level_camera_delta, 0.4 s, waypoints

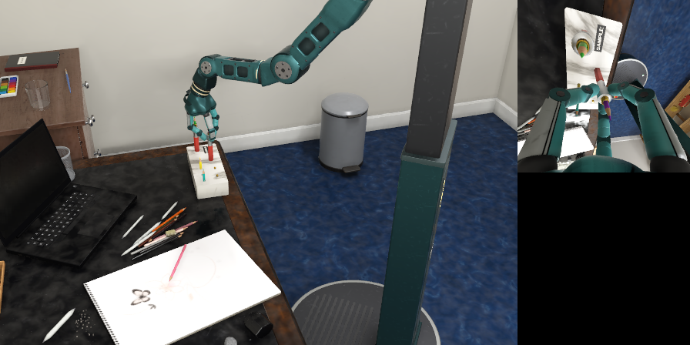R -169 1006 1719, 20 98 -3, 97 -20 -9, 16, tips 0 -17 151, 14 8 151, -14 8 151. Base. Camera 1145, -1 56 83, 100 1 0

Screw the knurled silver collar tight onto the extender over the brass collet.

R500500499501508499505t500497500i502501501m497502500 B500500500
